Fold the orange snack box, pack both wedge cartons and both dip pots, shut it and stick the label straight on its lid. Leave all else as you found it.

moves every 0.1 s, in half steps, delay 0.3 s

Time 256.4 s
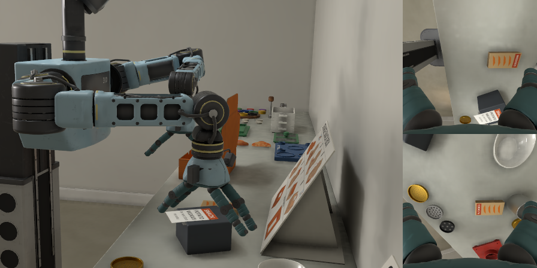C511 R504589472499600500581500442112t518405613i519592614m481595613r481407614e428534468 L487589598500600501598500482112t519592615i519407614m481406613r481592615e490524674

hold
hold
hold
hold
hold
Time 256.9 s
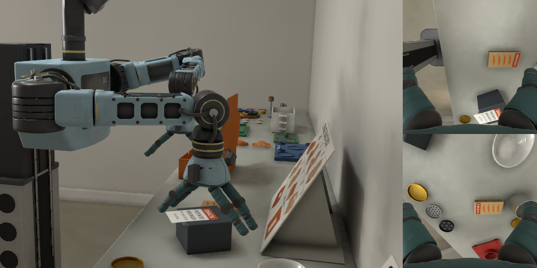C511 R504589473500600500581500442112t518405613i519592614m481595613r481407614e428534468 L487589598500600500598500482112t519592615i519407614m481406613r481592615e491524674

hold
R500498487t500511507i500489507m500489507r500511507 L522500498t500489507i500511507m500511507r500489507
R503498470t500514509i500487509m500486509r500513509 L543500492t500487509i500513509m500513509r500487509
R504498455i500487508r500513508 L561500488t500487508i500513508r500487508
R504498450t500512507i500488507m500489506r500512507 L567500486t500489507i500512507m500512507r500488507
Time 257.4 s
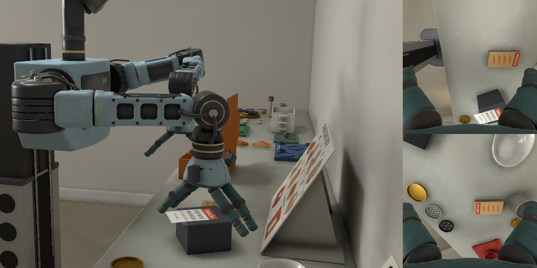C511 R504589472500600500581500442112t518407614i519591615m481593614r481408615e428534468 L488589598500600500598500482112t519591616i519408615m481407614r481591616e491524674

R505498448t500512508i500491506m500489507r500510507 L568500487t500492505i500510507m500511507r500491506
R504498450t500512508i500489507m500489508r500512508 L568502487i500506504m500510506r500494504
R504500450t500501501i500497502m500497502r500503502 L567506486t500496503i500505503m500506504r500495503e508504477
R505502453t500505502i500489505m500490504r500510504 L566512488t500498501m500502501
R505508453t500502501i500498501m500497502r500504502 L559522489t500493503i500511504m500509503r500490504
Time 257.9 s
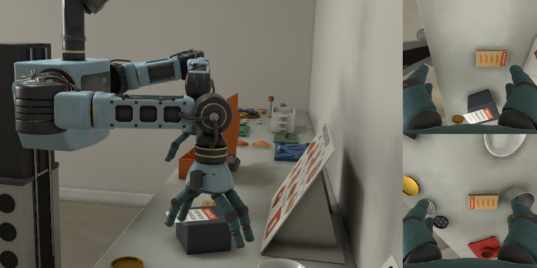C511 R506589462499600500581501442112t518428628i519574627m481575626r481426627e430534468 L501589595499600501598501482112t519574627i519425626m481425626r481574626e492526670

R505516457t500507503i500493503m500492504r500509504 L553532490498498499500t500499500i500502501m500502501r500499501
R502528467t500508503i500490503m500489504r500512504 L541544493
R501538478t500501501i500498501m500498501r500501501 L527556497r500503499
R500544488t500498499i500503499m500502499r500496498 L514562499
R499542497499500497500t500496499 L504560502499500497500
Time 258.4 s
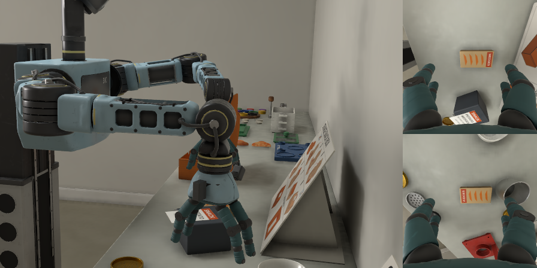C511 R507592452499600500581501442112t518434630i519565631m481566631r481436632e433535469 L513595593499600500599501483112t519570629i519431629m481430628r481570629e494528666

R497530501m500503499 L499544502
R498518504 L498526504
Rr500499500
hold
L499500502
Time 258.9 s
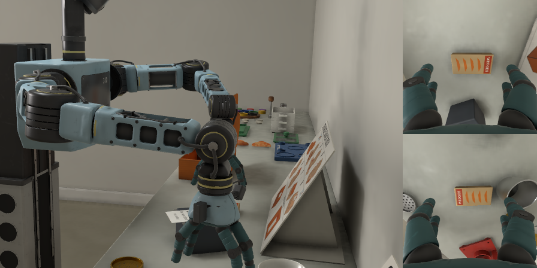C511 R508600451500600500581500442112t518432630i519568630m481568630r481433630e433538469 L515605592500600500599500483112t519571628i519429628m481429628r481571628e495533664

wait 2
R496524495 L501522498e502506492
R497548489499498502500 L504544497500498500500e504516484
R495570484 L506562497e505524482
R498576483 L506564497
R498576487 L503558499
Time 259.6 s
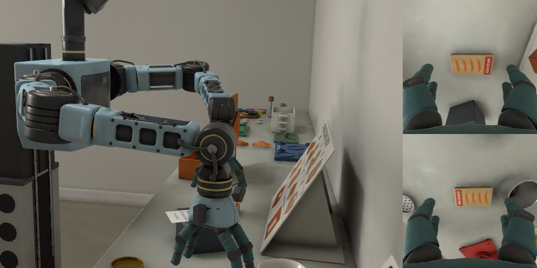C511 R508602450500600500581500442112t518432630i519568630m481568630r481432630e434539470 L516607592500600500599500483112t519571628i519429628m481429628r481571628e495535663

R496572495 L499550502
R497562501 L498542504
R496548503t500507501i500495501m500495501r500506501 L498534504t500495503i500504503m500505503r500493503
R499528502t500513501i500489501m500489501r500512501 Lt500489503i500510503m500511503r500487503
Rt500511501i500492501m500495501r500511501 L499506502i500511502m500511502
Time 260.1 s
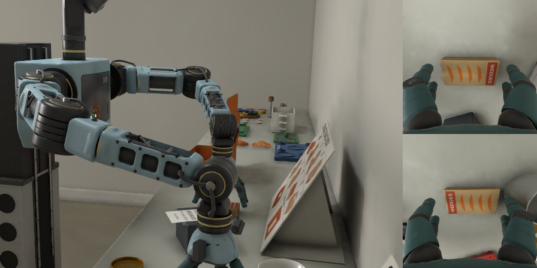C511 R507618447499600500582501442112t518432630i519568630m481568630r481432630e437545472 L517619591500600500599500484112t519571628i519429628m481429628r481571628e496540661

Rt500502501i500496502m500496502r500503502 L497498501t500488501i500511501m500510501r500488501
R497498501t500503502i500491504m500491504r500506503 L497496501t500498501i500504502m500504502r500497502
Rt500507503i500484505m500484505r500512504 Lt500496502i500509504m500510504r500492503
Rm500484504r500514504 Lt500493503i500515505m500516505r500487504
Rt500509503m500486504 L499498502t500491503i500516505m500517505r500485504
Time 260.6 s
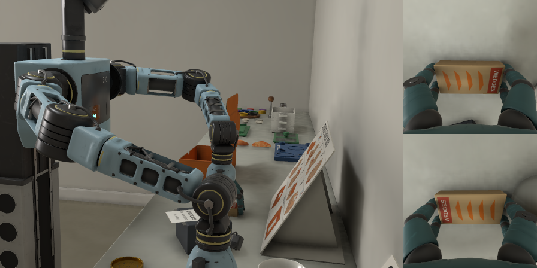C511 R507622447500600500582500443110t518438631i519564630m481564630r481438631e438546473 L517623591500600500599500484108t519561630i519436630m481436630r481561630e496541660

Rm500487503 Li500514504m500515504
Ri500487503
R498496504 L499496502m500514503
R498476504 L499486502t500491502
R496452503e492474493 L499476502
R497428501 L496466503
R498418504 L496462503
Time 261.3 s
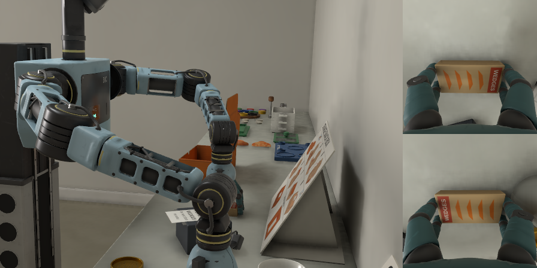C511 R507622447499600500582500443107t518439632i519562632m481562632r481439632e438546472 L517622591500600500599500484108t519561632i519438632m481438632r481561632e496541661

R498416504 L498460504e501478503
R499418506500496500500 L499462502
R498420508500478500500 L499462502
R495422513500454500500 L499462502
R495426527500432500500 L498462504
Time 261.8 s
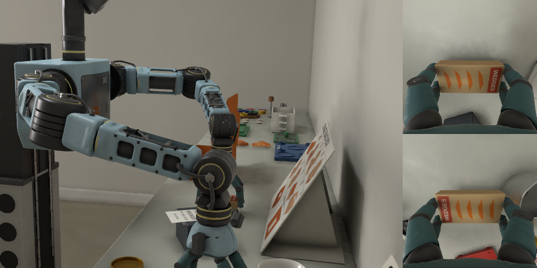C511 R507608447500600500582500443107t518439632i519562632m481562632r481439632e435539470 L517616591500600500599500484107t519561632i519438632m481438632r481561632e495537662

R493432542500420500500 L498462504
R491446554500414500500 L498462504
R491458566500410500500 L496462503
R489474574501410503500 L497462501
R489486578501408503500e492494498 L496462503
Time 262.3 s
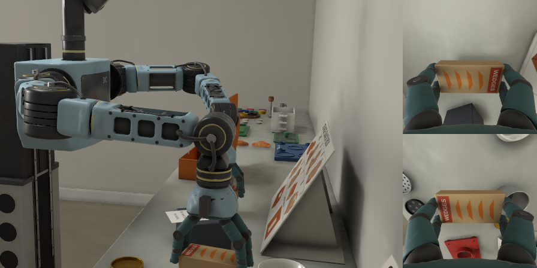C511 R507593452500600500597500477107t518439632i519562632m481562632r481439632e431535469 L517608591500600500599500484107t519561632i519438632m481438632r481561632e495534663

R488494580501410503500e492496498 L494464503
R488496580502410501500e492496498 L489466503
R487498582502410501500e498500499 L487464502
R488498580502410501500e502496501 L486464504
R488498580502410501500 L486466504500502500500
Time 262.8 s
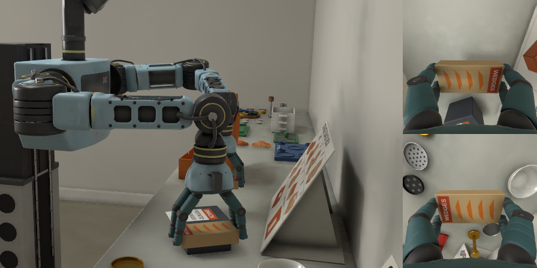C511 R505589465500600499594500535107t518439632i519562632m481562632r481439632e428534468 L516601591500600500599500484107t519561632i519438632m481438632r481561632e495532664

R488498580502410501500 L486466504
R488498580502410501500 L480470503e497482501
R488498580500410500500 L475476504e496484507
R488498580500410500500 L469482506e496486507
R490498581500410500500 L467486507
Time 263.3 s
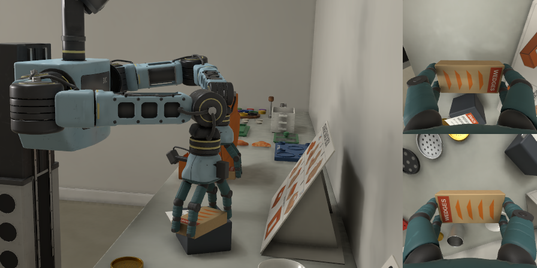C511 R503589481500600500554501584107t518439632i519562632m481562632r481439632e427534467 L514595592500600500599500483107t519561632i519438632m481438632r481561632e494529665

R490498581502410501500 L465488506
R488498580502410501500 L465488506500502500500
R488498580502408501500 L465488506
R488498580502408501500 L465490506
R488498580502410501500e531492515 L463494505
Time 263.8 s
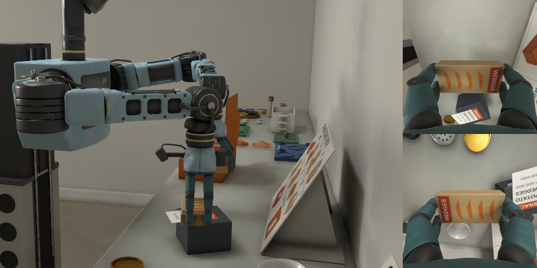C511 R501589498500600499486501599107t518439632i519562632m481562632r481439632e431534469 L508591592500600500599500483107t519561632i519438632m481438632r481561632e493526667

R488498580502410501500 L463496505e497494505
R488498580500410500500 L460498506
R488498580500410500500 L462498507
R486500579500410500500 L460500506
R488498576502414501500 L465500506500502500500
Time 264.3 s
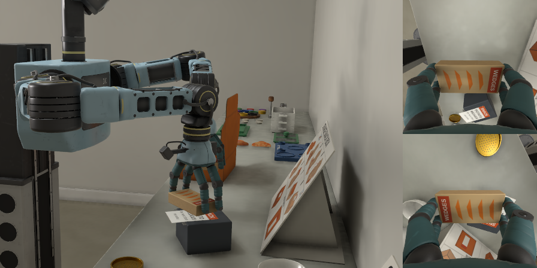C511 R498589514499600500429500570107t518439632i519562632m481562632r481439632e436532471 L501589593500600500598500482107t519561632i519438632m481438632r481561632e492525669

R491498554502438501500 L473498503
hold
hold
R498498504501498498500
hold
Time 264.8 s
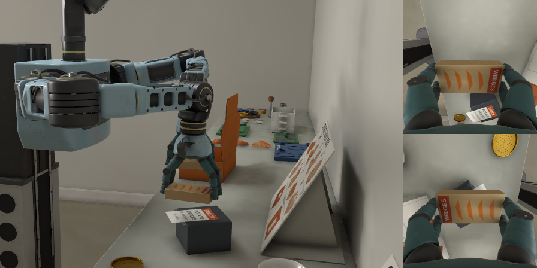C511 R496589529499600499402499521107t518439632i519562632m481562632r481439632e443532475 L494589594501600500598499482107t519561632i519438632m481438632r481561632e492524669

hold
B500502500
B498507499
B496515499
B495524498
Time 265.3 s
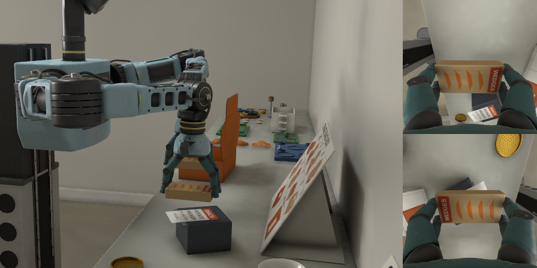C511 R496589529500600500402500518107t518439632i519562632m481562632r481439632e443532475 L494589594500600500598500481107t519561632i519438632m481438632r481561632e492524670

B493533498
R499498506 B491540497
B489546497
B489552496
R497498501 B487558496
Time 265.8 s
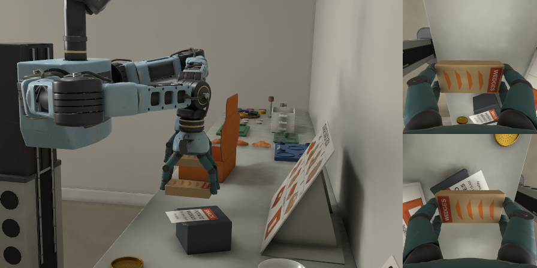C511 R496589540500600500402500519107t518439632i519562632m481562632r481439632e442532489 L493589604500600500598500481107t519561632i519438632m481438632r481561632e492524683

B486563496
B485567496
B485569495
B484571495
Li500512503r500485503 B484572495
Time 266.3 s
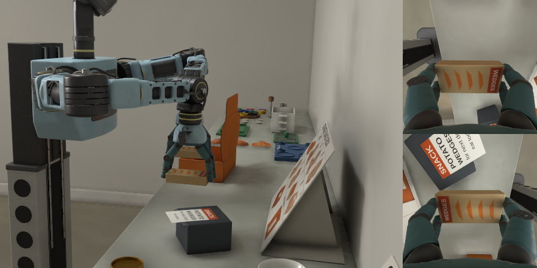C511 R494590569500600500402500520107t518439632i519562632m481562632r481439632e439532519 L492589633500600500598500479107t519561632i519438632m481438632r481561632e493524713

B484572495
B485571495
B485568495
B486565495
B486561495
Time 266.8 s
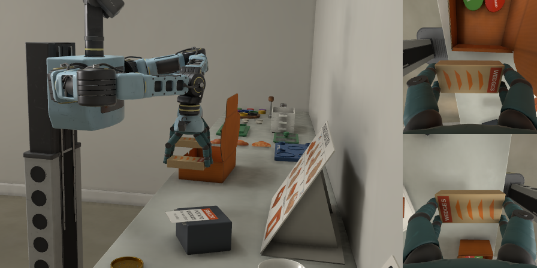C511 R492589606500600500402500522107t518439632i519562632m481562632r481439632e437532557 L492589670500600500597500478107t519561632i519437632m481438631r481561632e494524749

B487557496
B489551497
B491544497
B492537497
B493529498
